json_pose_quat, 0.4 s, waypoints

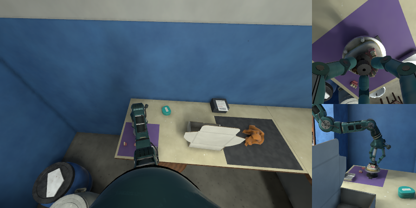R 567 68 959, -12 -3 -99, -95 -28 12, 30, tips 0 -24 153, 20 11 152, -20 12 153. Base. Camera 107 -7 1735, 64 -6 -77, -9 -100 0
{"arm": {"position": [0.567, 0.068, 0.959], "rotation": [0.048, 0.799, -0.599, -0.038], "gripper": 0.030, "thumb": [0.000, -0.024, 0.153], "index": [0.020, 0.011, 0.152], "middle": [-0.020, 0.012, 0.153]}, "base": [0.000, 0.000, 0.000]}

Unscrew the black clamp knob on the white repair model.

{"arm": {"position": [0.566, 0.068, 0.959], "rotation": [0.048, 0.800, -0.597, -0.038], "gripper": 0.028, "thumb": [0.000, -0.022, 0.152], "index": [0.019, 0.012, 0.152]}, "base": [0.000, 0.000, 0.001]}
